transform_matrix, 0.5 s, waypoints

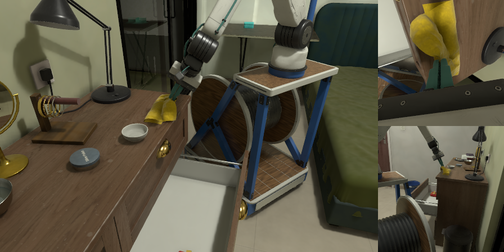R 232 -677 505, -44 -27 -86, -58 -64 50, 2. Camera 1008 -1122 912, -71 47 -52, 56 83 0
matrix: 0.687 -0.580 -0.437 0.232 -0.716 -0.645 -0.269 -0.677 -0.125 0.498 -0.858 0.505; gripper: 0.002

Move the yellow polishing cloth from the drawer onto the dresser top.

matrix: 0.697 -0.661 -0.279 0.184 -0.717 -0.642 -0.270 -0.720 0.000 0.388 -0.922 0.529; gripper: 0.000
